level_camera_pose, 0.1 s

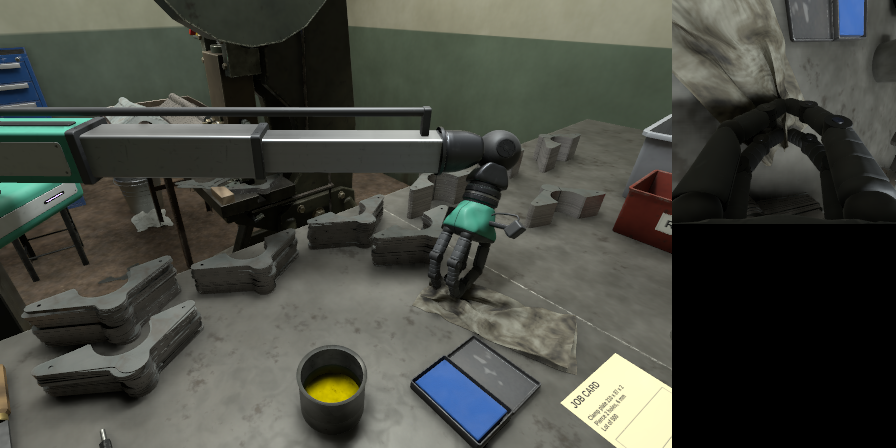R 195 430 504, -34 82 -46, -75 -53 -40, 0, tips 18 -3 147, 18 6 148, -18 9 148, -18 -7 148. Camera 1220, 0 52 86, 100 1 0
R549608376466582454425447460000t500500500i500500500m500500500r500500500

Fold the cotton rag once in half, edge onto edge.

R548608375466582454425447460001t500527483i500460472m500461474r500539473
